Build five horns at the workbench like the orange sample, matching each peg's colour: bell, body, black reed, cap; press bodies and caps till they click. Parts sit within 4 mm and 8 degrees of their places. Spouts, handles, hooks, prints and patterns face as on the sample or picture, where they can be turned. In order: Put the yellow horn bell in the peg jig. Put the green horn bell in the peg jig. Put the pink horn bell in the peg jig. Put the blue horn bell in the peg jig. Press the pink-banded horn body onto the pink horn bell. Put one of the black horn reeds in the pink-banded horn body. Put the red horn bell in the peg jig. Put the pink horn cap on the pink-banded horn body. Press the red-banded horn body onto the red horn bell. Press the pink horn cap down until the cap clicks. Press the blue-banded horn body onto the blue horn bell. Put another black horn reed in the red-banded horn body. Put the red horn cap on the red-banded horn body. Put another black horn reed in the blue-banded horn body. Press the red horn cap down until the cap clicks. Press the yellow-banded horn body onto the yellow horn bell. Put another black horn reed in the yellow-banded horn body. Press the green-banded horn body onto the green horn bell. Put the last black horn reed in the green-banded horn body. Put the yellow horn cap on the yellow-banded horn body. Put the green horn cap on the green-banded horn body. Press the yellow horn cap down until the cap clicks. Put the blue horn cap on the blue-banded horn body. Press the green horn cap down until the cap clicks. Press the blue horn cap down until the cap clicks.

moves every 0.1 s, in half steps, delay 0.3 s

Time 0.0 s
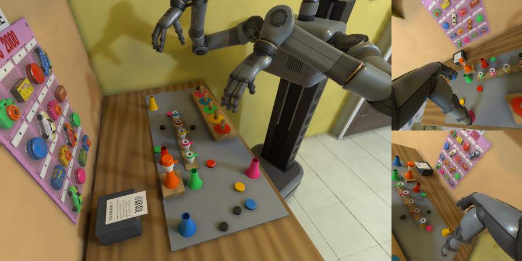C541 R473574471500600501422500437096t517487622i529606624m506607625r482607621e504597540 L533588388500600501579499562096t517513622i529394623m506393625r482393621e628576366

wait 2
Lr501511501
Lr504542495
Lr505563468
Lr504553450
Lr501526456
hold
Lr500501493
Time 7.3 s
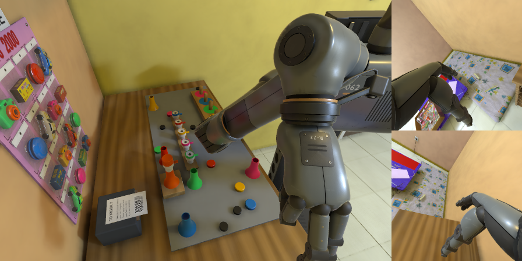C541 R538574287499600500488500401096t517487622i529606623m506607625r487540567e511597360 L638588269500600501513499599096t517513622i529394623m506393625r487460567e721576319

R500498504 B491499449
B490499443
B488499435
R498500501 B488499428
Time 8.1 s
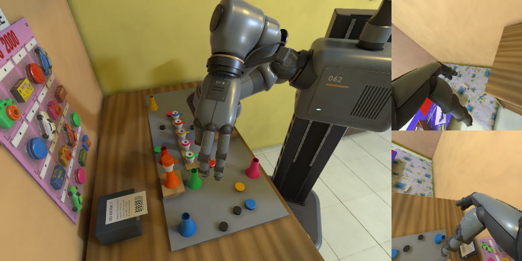C541 R507574327499600501459500409096t517487622i529606623m506607625r487540567e504597406 L598588280500600501542499591096t517513622i529394623m506393625r487460567e690576302

B484500409
R501500502 L500500500 B484500407
L500500500 B484500406
B484500406
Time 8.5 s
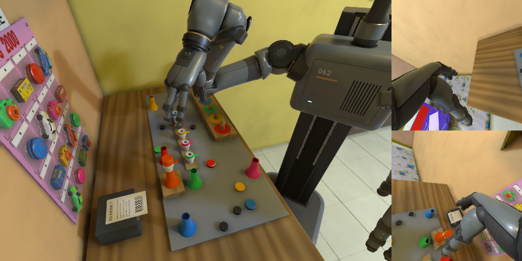C541 R493574363499600501439500421096t517487622i529606623m506607625r487540567e509598442 L571588297500600501561499579096t517513622i529394623m506393625r487460567e665576297

B484500409
B484500411
B485500414
B486500418
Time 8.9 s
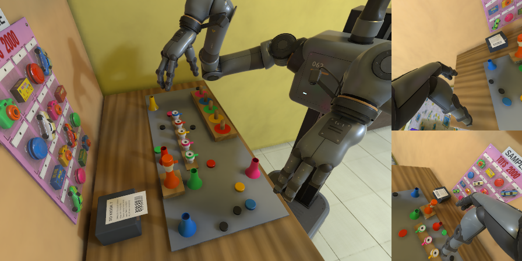C541 R488575404500600501421500438096t517487622i529606623m506607625r487540567e522598477 L546588321501600501579499561096t517513622i529394623m506393625r487460567e637576297

B486500424
R499500498 B487500430
B488500436
B490500443
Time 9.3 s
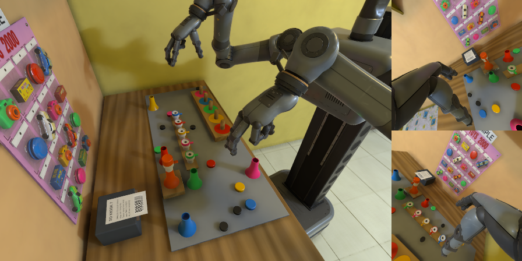C541 R492575442500600501409500458096t517487622i529606623m506607625r487540567e541598504 L529588348501600500591499541096t517513622i529394623m506393625r487460567e614576304

L501500497 B491500452
R498500496 B492500459
B493499468
L503500496 B495499477
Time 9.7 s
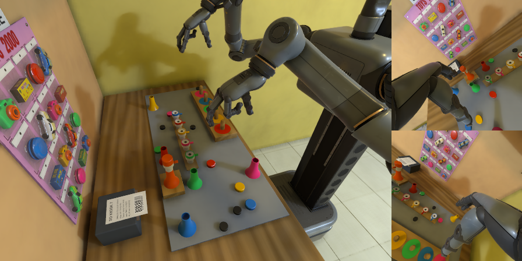C541 R501574470500600501403500474096t517487622i529606623m506607625r487540567e559598521 L521588370501600500597499525096t517513622i529394623m506393625r487460567e598576311

R501498497 B497499486
R500500496 L500500496
hold
hold
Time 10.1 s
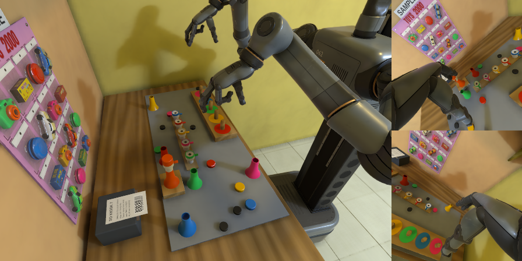C541 R507574483500600501401500483096t517487622i529606623m506607625r487540567e568597528 L519588381501600500599499517096t517513622i529394623m506393625r487460567e591576316

hold
L501500502
hold
hold
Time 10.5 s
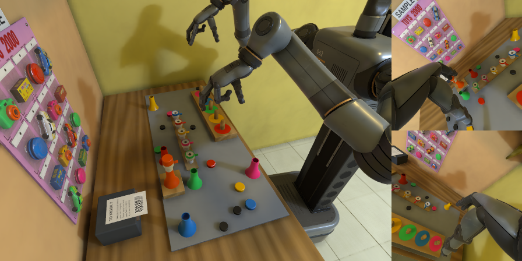C541 R507575483500600501401500483096t517487622i529606623m506607625r487540567e568597528 L519588381501600500599499516096t517513622i529394623m506393625r487460567e592576316

hold
R483510498t500505502i499495501m500494500e505490509 L492512481t500495502i499505501m500506500 B500500500
R461522495t500511502i499489501m500489500e510480519 L482524462t500489502i499511501m500511500
R440534493t500511502i499489501m500488500e514470527 L474536441t500489502i499511501m500512500
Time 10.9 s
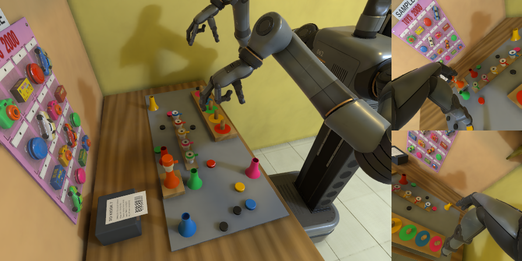C541 R507575482500600501401500483096t517487622i529606623m506607625r487540567e568597528 L519588381501600500599499516096t517513622i529394623m506393625r487460567e592576316

R426544492t500510500i499488500m500488500e509464522 L467546429t500490500i499512500m500512500
R417550492t500510500i499488500m500488500e498478505 L463552420t500490500i499512500m500512500
R413552494t500509500i499489500m500488500 L463552418t500491500i499511500m500512500
R412554492t500512500i499489500m500488500 L463552418t500488500i499511500m500512500
